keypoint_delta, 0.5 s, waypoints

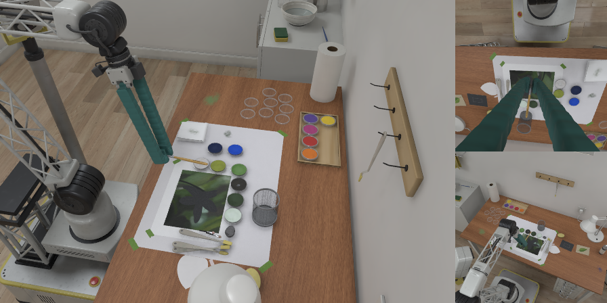R -204 821 798, 24 96 -13, 28 6 96, 7. Camera 1013, 0 71 70, 100 0 0

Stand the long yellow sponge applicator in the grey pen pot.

R592484498488487455465498441
